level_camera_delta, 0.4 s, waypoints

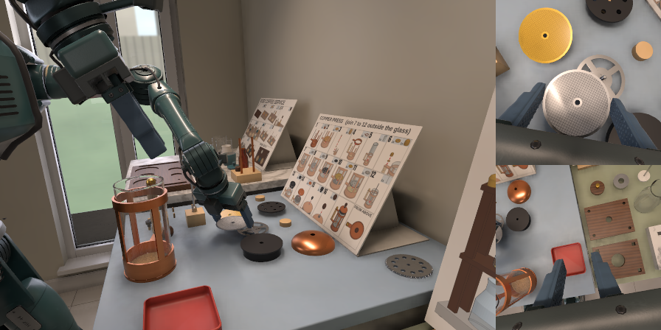R -116 59 371, 42 90 13, 30 0 -96, 34. L -57 321 738, 24 86 45, 88 1 -48, 85. Base. Camera 367, -1 24 97, 100 6 0

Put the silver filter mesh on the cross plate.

R500500500 L530503515500500500498 B500500500
